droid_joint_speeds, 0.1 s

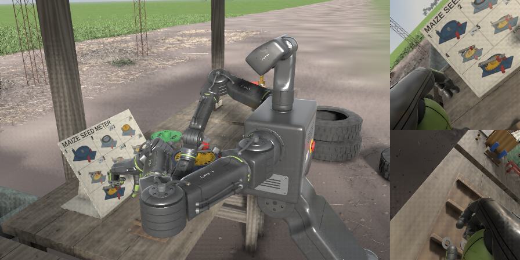R joints 106 18 -124 115 87 -21 7, 337 54 35, 0 0 -100, 1 100 0, 17, tips 17 24 106, 17 70 108, 6 44 74, -10 40 66, -22 39 60. L joints 90 74 -90 136 42 -65 67, 454 251 152, 26 1 -97, -96 9 -26, 58, tips 15 -10 124, 24 -83 126, 6 -84 125, -10 -40 66, -21 -39 60. Torso joints 378. Base. Camera -180 1049 714, 40 -85 -35, -91 -42 -2

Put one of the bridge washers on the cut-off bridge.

[-0.09, 0.01, -0.05, -0.04, -0.12, 0.04, 0.02, 0.82, 0.000, 0.000, 0.000, 0.000, 0.000, 0.000, 0.000, 0.000, 0.000, 0.000, 0.000, 0.000, 0.000, 0.000, 0.000, 0.00, 0.00, 0.00, 0.00, 0.00, 0.00, 0.00, 0.39, 0.000, 0.000, 0.000, 0.000, 0.000, 0.000, 0.000, 0.000, 0.000, 0.000, 0.000, 0.000, 0.000, 0.000, 0.000, 0.000, 0.000, 0.000, 0.00]
